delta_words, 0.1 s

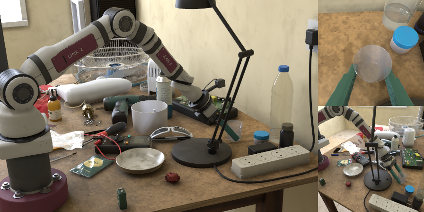R 207 562 1262, 63 76 14, 22 0 -98, 46. Camera 584, -1 34 94, 100 4 0

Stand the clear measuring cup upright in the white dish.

R left 1 up 11 near 1 close 1
